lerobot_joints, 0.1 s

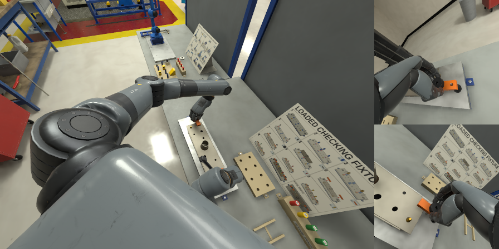R joints -14 12 -63 113 -43 -97 90, 321 -31 95, 1 1 -100, 82 -57 0, 24, tips 16 26 123, 25 67 124, 6 67 124, -14 43 57. L joints 55 37 -66 62 86 -107 -155, 535 258 94, 0 0 -100, 99 -17 0, 24, tips 17 -27 123, 25 -68 124, 6 -66 124, -14 -43 56. Torso joints 837. Base. Camera 109 40 728, 46 31 -83, 56 -83 0
{"right_j1.pos": -13.6, "right_j2.pos": 11.8, "right_j3.pos": -63.4, "right_j4.pos": 112.7, "right_j5.pos": -43.3, "right_j6.pos": -96.6, "right_j7.pos": 90.2, "right_grip.pos": 25, "right_thumb_x.pos": 16.4, "right_thumb_y.pos": 26.4, "right_thumb_z.pos": 123.1, "right_index_x.pos": 25.3, "right_index_y.pos": 66.5, "right_index_z.pos": 124.0, "right_middle_x.pos": 5.6, "right_middle_y.pos": 67.3, "right_middle_z.pos": 123.9, "right_ring_x.pos": -13.5, "right_ring_y.pos": 42.5, "right_ring_z.pos": 56.5, "left_j1.pos": 54.8, "left_j2.pos": 36.5, "left_j3.pos": -66.2, "left_j4.pos": 62.2, "left_j5.pos": 85.5, "left_j6.pos": -107.0, "left_j7.pos": -154.8, "left_grip.pos": 25, "left_thumb_x.pos": 16.6, "left_thumb_y.pos": -26.7, "left_thumb_z.pos": 123.1, "left_index_x.pos": 25.4, "left_index_y.pos": -68.0, "left_index_z.pos": 124.1, "left_middle_x.pos": 5.6, "left_middle_y.pos": -66.4, "left_middle_z.pos": 123.9, "left_ring_x.pos": -13.6, "left_ring_y.pos": -42.9, "left_ring_z.pos": 56.4, "t1.pos": 836.6, "forward.pos": 0.0, "left.pos": 0.0, "turn_left.pos": 0.0}

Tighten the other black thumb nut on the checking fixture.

{"right_j1.pos": -12.9, "right_j2.pos": 13.5, "right_j3.pos": -63.7, "right_j4.pos": 114.1, "right_j5.pos": -41.6, "right_j6.pos": -95.3, "right_j7.pos": 86.4, "right_grip.pos": 24, "right_thumb_x.pos": 16.3, "right_thumb_y.pos": 25.6, "right_thumb_z.pos": 123.0, "right_index_x.pos": 25.3, "right_index_y.pos": 67.5, "right_index_z.pos": 124.0, "right_middle_x.pos": 5.6, "right_middle_y.pos": 67.2, "right_middle_z.pos": 123.9, "right_ring_x.pos": -13.3, "right_ring_y.pos": 41.7, "right_ring_z.pos": 56.9, "left_j1.pos": 54.3, "left_j2.pos": 36.7, "left_j3.pos": -64.7, "left_j4.pos": 61.5, "left_j5.pos": 86.7, "left_j6.pos": -106.7, "left_j7.pos": -151.6, "left_grip.pos": 25, "left_thumb_x.pos": 16.5, "left_thumb_y.pos": -25.8, "left_thumb_z.pos": 123.1, "left_index_x.pos": 25.4, "left_index_y.pos": -69.0, "left_index_z.pos": 124.1, "left_middle_x.pos": 5.6, "left_middle_y.pos": -67.0, "left_middle_z.pos": 124.4, "left_ring_x.pos": -13.4, "left_ring_y.pos": -42.1, "left_ring_z.pos": 57.1, "t1.pos": 836.8, "forward.pos": 0.0, "left.pos": 0.0, "turn_left.pos": 0.0}
